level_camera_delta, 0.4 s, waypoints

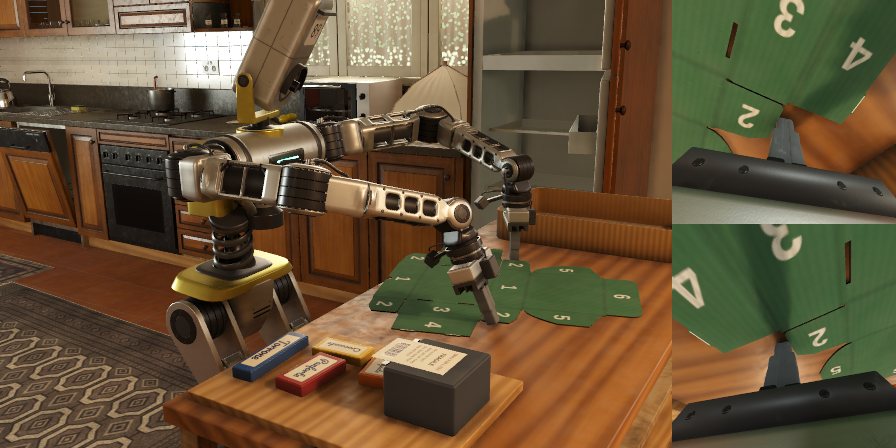R 276 530 1280, 35 93 -12, 50 -7 86, 0. L 411 532 1668, 0 100 0, 12 0 99, 0. Base. Camera 1405, -1 26 97, 100 3 0

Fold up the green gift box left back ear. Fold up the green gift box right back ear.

R482501483504510509500 L508499463500500500500 B500500500
